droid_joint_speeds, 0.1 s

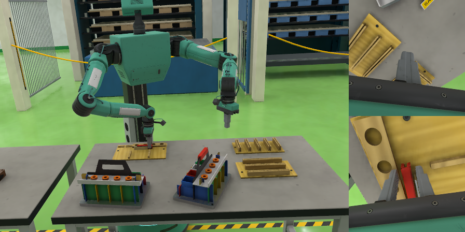R joints 59 34 -112 120 -134 73 40, 330 -112 33, 0 0 -100, 85 -53 0, 31. L joints 79 20 -85 61 81 -85 -45, 741 135 231, -1 -2 -100, -100 -7 1, 0. Torso joints 839. Base. Camera 1870 -775 815, -83 45 -34, 49 87 -5

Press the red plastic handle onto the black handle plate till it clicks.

[0.00, 0.00, 0.00, 0.00, 0.00, 0.00, 0.00, 0.97, 0.00, 0.00, 0.00, 0.00, 0.00, 0.00, 0.00, 1.00, 0.000, 0.000, 0.000, 0.00]
